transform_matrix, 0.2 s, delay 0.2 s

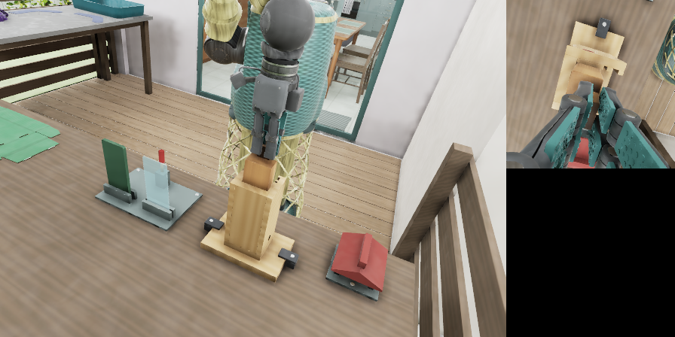R 740 48 1093, 0 -1 -100, -97 24 0, 9. Camera 1294 88 1413, -82 -9 -56, -19 97 12
matrix: -0.243 -0.970 0.002 0.740 -0.970 0.243 -0.007 0.048 0.006 -0.003 -1.000 1.093; gripper: 0.009

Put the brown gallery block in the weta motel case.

matrix: -0.244 -0.970 0.002 0.741 -0.970 0.244 -0.007 0.047 0.006 -0.004 -1.000 1.021; gripper: 0.000
